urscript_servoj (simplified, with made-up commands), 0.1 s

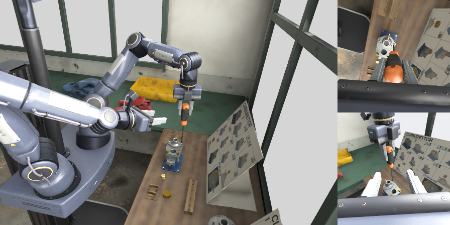R joints -38 1 -13 131 107 22 44, 400 22 313, 55 78 -30, 82 -57 0, 54. L joints 18 31 50 80 140 -91 -44, 486 180 259, 0 0 -100, 98 22 0, 33. Torso joints 455. Base. Camera 564 -691 757, -14 85 -50, 98 20 5
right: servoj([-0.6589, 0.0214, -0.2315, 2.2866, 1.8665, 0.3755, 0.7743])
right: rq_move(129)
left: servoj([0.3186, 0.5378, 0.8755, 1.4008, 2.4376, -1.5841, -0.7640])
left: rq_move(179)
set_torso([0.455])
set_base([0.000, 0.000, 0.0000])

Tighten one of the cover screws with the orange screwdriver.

left: servoj([0.2562, 0.5035, 0.7698, 1.4043, 2.4879, -1.5552, -0.2604])
left: rq_move(255)
set_base([0.000, 0.000, -0.0001])
